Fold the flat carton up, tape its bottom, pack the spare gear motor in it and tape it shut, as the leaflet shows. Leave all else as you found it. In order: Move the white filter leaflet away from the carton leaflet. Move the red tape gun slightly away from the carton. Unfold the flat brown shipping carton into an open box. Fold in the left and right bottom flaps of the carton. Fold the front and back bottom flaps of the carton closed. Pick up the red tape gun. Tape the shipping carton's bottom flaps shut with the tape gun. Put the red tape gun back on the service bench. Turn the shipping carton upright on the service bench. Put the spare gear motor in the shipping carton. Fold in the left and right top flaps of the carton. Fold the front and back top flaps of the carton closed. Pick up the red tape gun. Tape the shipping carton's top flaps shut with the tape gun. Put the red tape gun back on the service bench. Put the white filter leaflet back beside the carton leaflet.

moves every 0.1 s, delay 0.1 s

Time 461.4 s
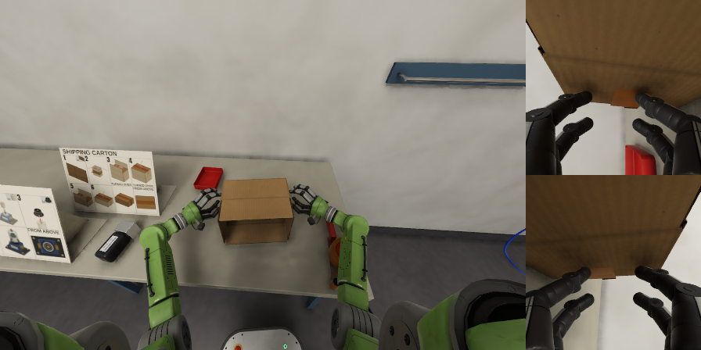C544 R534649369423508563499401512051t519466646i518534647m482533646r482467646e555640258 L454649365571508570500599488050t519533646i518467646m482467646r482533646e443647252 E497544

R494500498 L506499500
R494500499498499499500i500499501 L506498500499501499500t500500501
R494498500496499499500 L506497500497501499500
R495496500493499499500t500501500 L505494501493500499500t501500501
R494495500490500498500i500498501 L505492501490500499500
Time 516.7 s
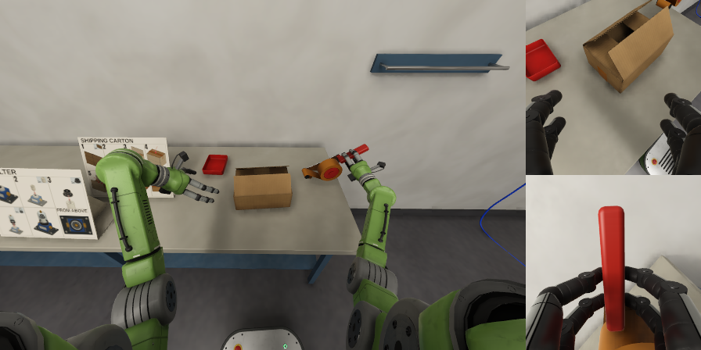C544 R600629411488500599553584507015t518485645i518516646m482516646r482486645e571632281 L447618357543577547574500433126t518570647i518428647m482429646r482572647e440615268 E497544

R493517497 L539501539501498500500
R496507498500500502500 L539500539
L539500539501498500500
R499497498 L539500539501497499500
L539500539
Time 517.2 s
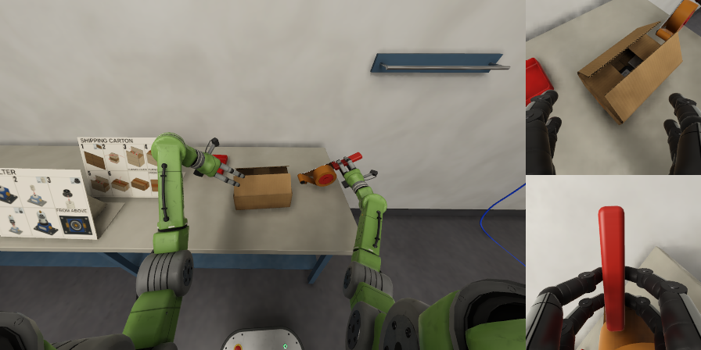C544 R597638410488500599551586506015t518485645i518516646m482516646r482486645e569635279 L467619377541577548576499435126t518574647i518426647m482426646r482574647e446612282 E497544

L537500538502498500500
L535500535502498500500
Re501498502 L527500527e514493521
L517499517
L507499507
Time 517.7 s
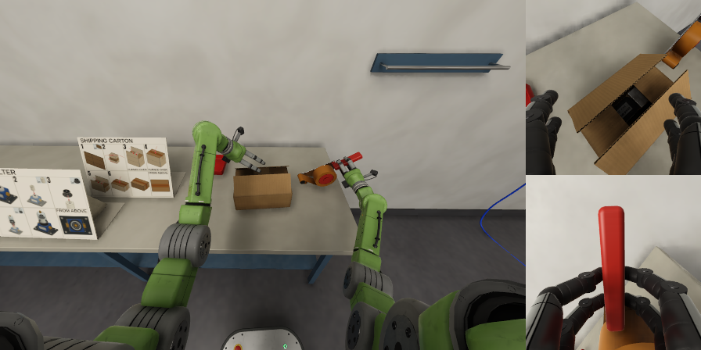C544 R597638410488500599551586506015t518485645i518516646m482516646r482486645e569635279 L485620396540577549578499437126t518574647i518426647m482426647r482574647e455606295 E497544

L501499501
L499499498501499500500
hold
hold
hold
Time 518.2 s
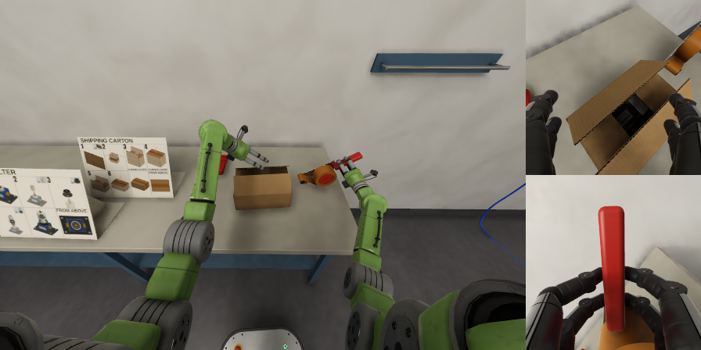C544 R597637410488500599551586506015t518485645i518516646m482516646r482486645e569635279 L487620398540577550579500438126t518574647i518426647m482426647r482574647e456605297 E497544

hold
L498499498
L497498497
hold
hold
hold
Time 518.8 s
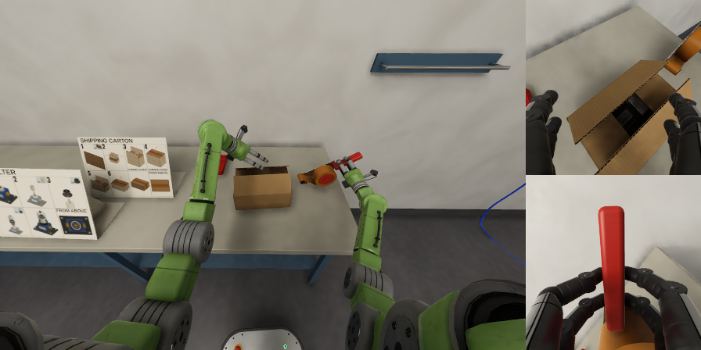C544 R597637410488500599551586506015t518485645i518516646m482516646r482486645e569635279 L487619398540577550579500438126t518574647i518426647m482426647r482574647e456606297 E497544

R497498497500501501500 L499503497500501500500
R495498494 L500508495500502500500t500499500i500501500m500502500r500499500
R492498490500502501500 L500516493500503500500t500495502i500507503m500508503r500493503
R490496488 L500521493500503500500t500498500i500502500m500502500r500498500
R487498486500502501500 L498524495500502499500t500494499i500506499m500506499r500494499
R488497487501502501500 L497522497t500491499i500508499m500509499r500492499
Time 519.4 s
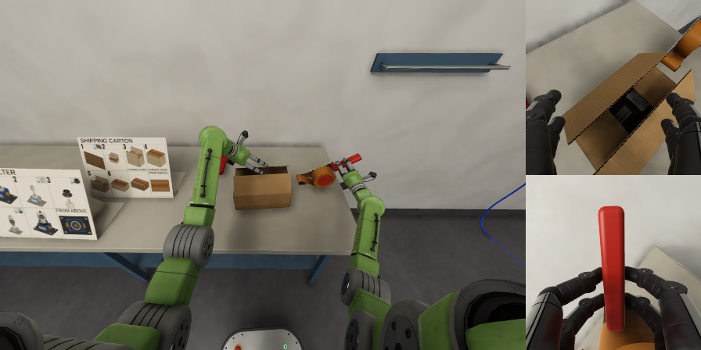C544 R595638407490500599551586505015t518485645i518516646m482516646r482486645e566637275 L488626396541577549576500435125t518571648i518430648m482430648r482570648e455609295 E497544

R491498489500502501500 L497520498t500491501i500505501m500505501r500495501
R494497493 L497516499t500483503i500527503m500527503r500473503
R496498496r500542472 L496513499t500501499i500502499m500502499r500498499
L496514499t500504498r500506498
L496515499t500503499i500498499m500500499r500500499
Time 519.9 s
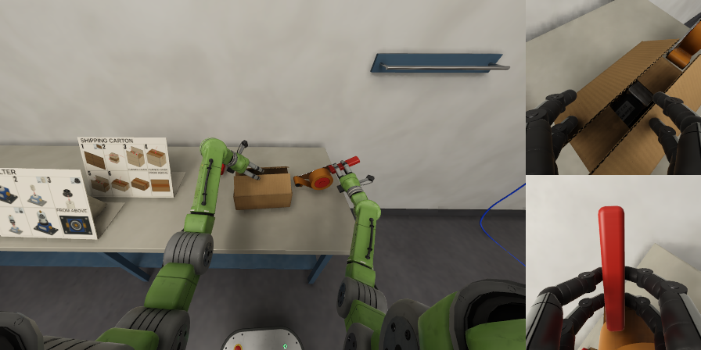C544 R591637403493500600551586503015t518485645i518516646m482516646r482486645e563638270 L487635396542577548576499435090t518555649i518449650m482448649r482554649e455614293 E497544

L496515498t500484501i500524500m500523500r500475500
L496515498t500470500i500544496m500543496r500454496
L496516499t500502499i500493498m500495499r500501499
L496517499m500480498r500518498
L497516499m500468498r500530498
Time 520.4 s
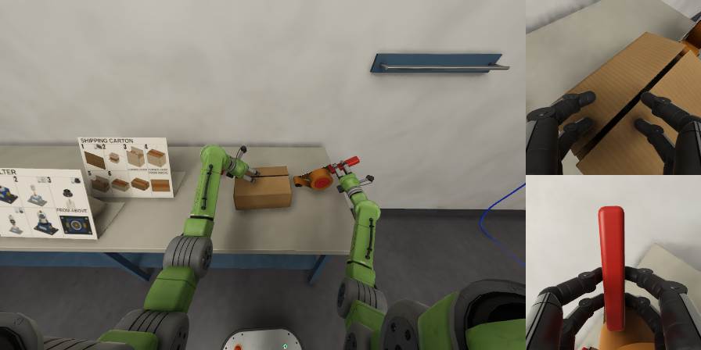C544 R591637403492500600551586504015t518485645i518516646m482516646r482486645e563639271 L485642396542576549576500435056t518541648i518470647m482467647r482534647e454616292 E497544

L498514498m500477496r500521497
L498512498m500485496r500514497
L498510498m500491498
Lm500496499r500503499
Lm500500501r500500501
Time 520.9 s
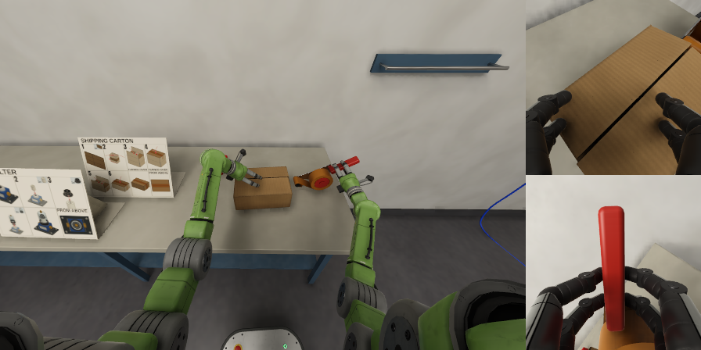C544 R591637404492500600551586504015t518485645i518516646m482516646r482486645e563639271 L484645397542576549576500435099t518558647i518442646m482432644r482567644e453618292 E497544

L499508498m500503501r500497501
Lm500505502r500496502
Lm500507502r500494502
Lm500509503r500492503
R498499500 Lm500510503r500490503
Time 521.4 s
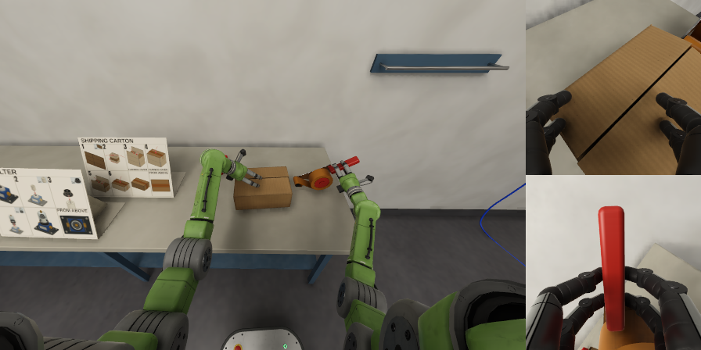C544 R591637404492500600551586504015t518485645i518516646m482516646r482486645e563639271 L484645397542576549576500435100t518558647i518442646m482432644r482567645e453618292 E497544

Lm500512504r500488503
Lm500514504r500487503
Lm500516503r500485503
Lm500517503r500483503
Lm500518503r500482503
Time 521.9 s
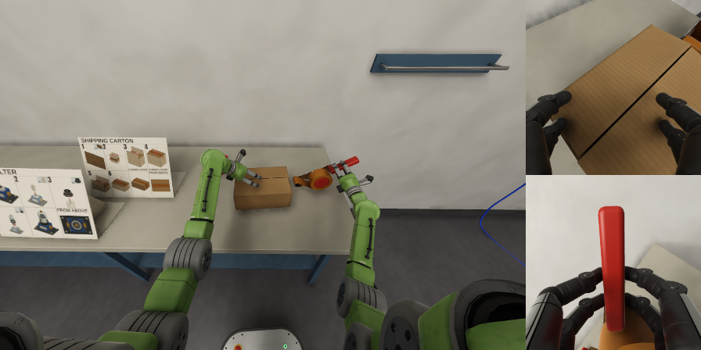C544 R591638404492500600551586504015t518485645i518516646m482516646r482486645e563639271 L484645397542576549576500435100t518558647i518442646m482435646r482565645e453618292 E497544

Lm500517502r500483502
R496498499 Lm500516502r500484502
R492498499 Lm500514501
R486499499t501532481i499455468m499454467r499541473 Lm500512501
R482499498
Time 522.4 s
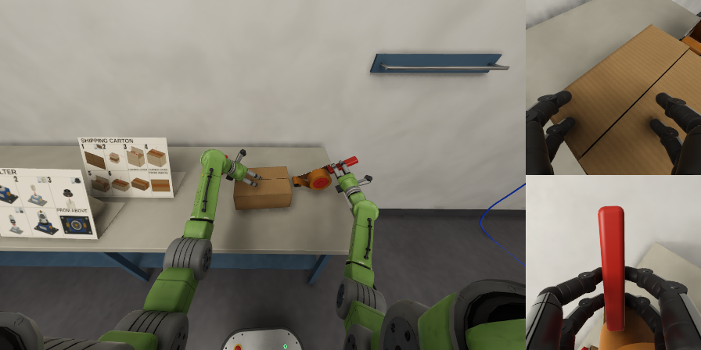C544 R589637404492500600551586504015t518485645i518516646m482516646r482486645e562639271 L484646397542576549576500435100t518558647i518442646m482444647r482555647e453618292 E497544

R481499498 Lm500509501r500492501
R483498498
R486498498 Lm500508501r500494500
R488499499i499455469m499453467r499539475 Lm500507501
R490497500500500502500 Lr500496500
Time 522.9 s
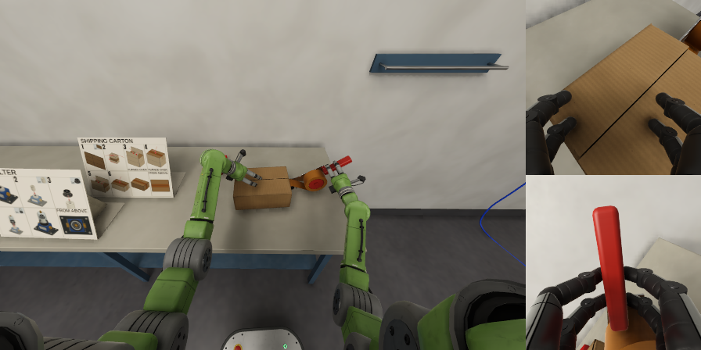C544 R582637403493500600552585504015t518485645i518516646m482519646r482488645e558639268 L484646397542576549576500435100t518558647i518442646m482445647r482553647e453618292 E497544

R492497500500500502500m499452467r499537476 Lm500506501r500497501
R493492499500499501500 Lm500505501r500498501
R493489499500499501500 L499506498r500499501
R494486499 Lm500503500r500500501
R494484500500500502500i499455468m499451466r499535477
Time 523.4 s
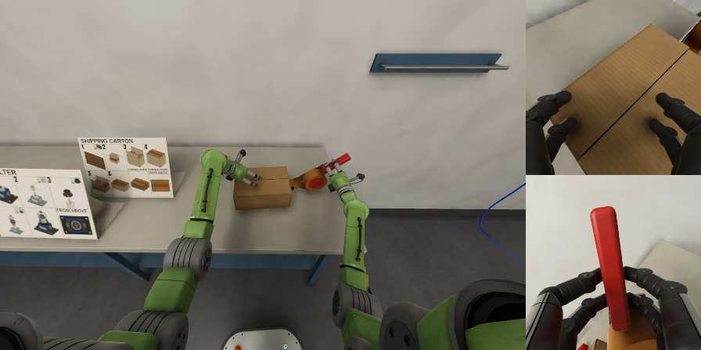C544 R580634403493500600556583504015t518485645i518516646m482520646r482489645e558639268 L484646397542576549576500435100t518558647i518442646m482446647r482554647e453618291 E497544

R494484499500500501500 Lm500501500r500501500
R494484499500499501500
R493481499500499499500 L499506498500500500500m500500501r500502500
R491477499501500497500e498497502 Lm500499501r500503500
R487473498501500493500e498497501 Lm500498500r500504499
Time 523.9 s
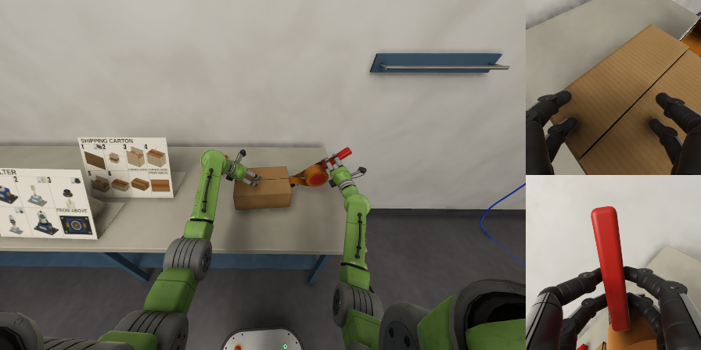C544 R578625403493500600562578504015t518485645i518516646m482520646r482489645e558636268 L484645397542576549576500435100t518558647i518442646m482446647r482554647e453618291 E497544

R484470499501499489500 Lm500497500
R480469499501499486500 Lm500496500r500505499
R478471498501500485500 Lm500495500r500505500
R474473497501500483500i499455468m499451466r499536476 Lm500494500r500506500
R472475497502500482500i499455469m499451465r499538476
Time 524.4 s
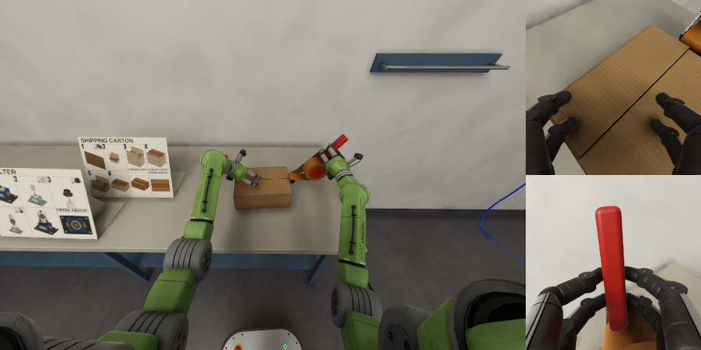C544 R571612402493500600579561505015t518485645i518516646m482518646r482487645e556634268 L484645397542576550576501435100t518558647i518442646m482445647r482556647e453618291 E497544

R470478497502500482500 Lm500494499r500505499
R467480497502500482500i499455468m499452466r499538475 Lr500505499
R467483497501499483500 Lm500494499
R468486497501499484500i499455468m499453467r499538475
R471489497501500488500
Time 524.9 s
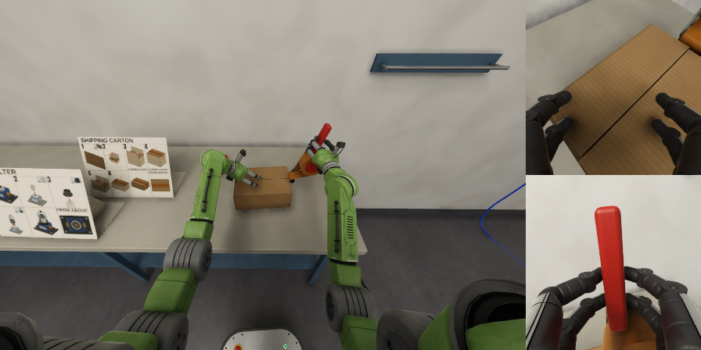C544 R556602401493500600595530507015t518485645i518516646m482518646r482487645e552631267 L484646397542576549576500435100t518558647i518442646m482442647r482558646e453618291 E497544

R473493497501500491500i499455468m499452466r499538475
R475494498501499493500i499455468m499452467r499538476
R476495498500499495500 Lm500498499
R477496498500500496500
R476496498500500496500i499456468m499452466r499537476
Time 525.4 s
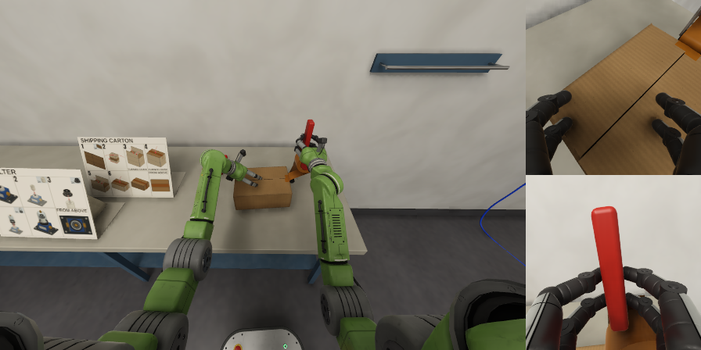C544 R543599400493500600599512507015t518485646i518516646m482519646r482488645e549631267 L484646397542576549576500435100t518558647i518442646m482440646r482558646e453618291 E497544

R475496498500499496500t501533480i499456469m499451466r499536477 Lm500499500
R474496497500499497500i499456469m499451466r499536477 Lm500500501
R474497497501499498500t502533480i499457469m499451466r499535477 Lr500504500
R473497497501499499500i499457470m499451466r499535478 Lm500501500
R473498498500499499500i499457470m499450466r499534478
